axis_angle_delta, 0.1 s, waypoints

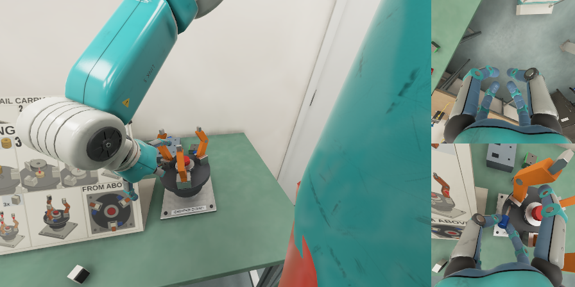R 421 -195 154, 37 -47 -80, -92 -27 -27, 10, tips 0 -12 123, 75 0 122, 0 12 123, -75 0 122. L 449 394 407, -1 4 -100, -73 -68 -2, 23, tips 0 18 123, 18 0 123, 0 -18 123, -18 0 123. Base. Head -53 33. Camera 130 -71 406, 50 -67 -55, -80 -60 0

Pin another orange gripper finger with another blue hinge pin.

right position: 0.1 -0.8 -0.3; rotation: -0.80 0.17 -0.57 0.9; gripper: 0.0; thumb: 0.0 1.1 -0.6; index: 0.0 0.0 0.0; middle: 0.0 -1.6 -1.0; ring: 0.0 0.0 0.0
left position: 0.0 0.0 0.0; gripper: 2.4; thumb: 0.0 0.1 0.0; index: 0.1 0.0 0.0; middle: 0.0 -0.1 0.0; ring: -0.1 0.0 0.0
base: 0.0 0.0 -0.1
head: 0.8 0.0
